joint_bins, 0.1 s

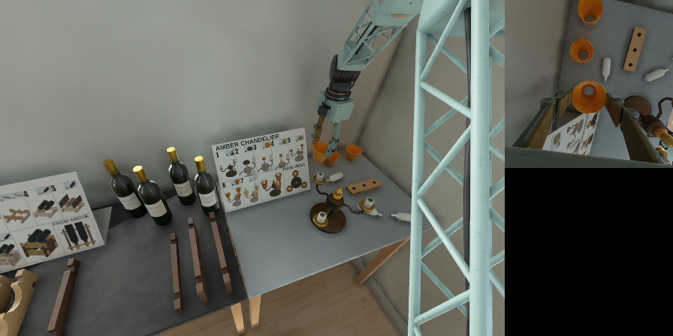R joints -10 43 90 0 47 60, 873 142 195, 1 0 -100, -77 -63 -1, 84. Torso joints 146. Base. Camera 59 233 780, 69 20 -69, 28 -96 0

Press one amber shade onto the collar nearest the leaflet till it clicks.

128 121 137 128 126 128 110 128 128 128 128
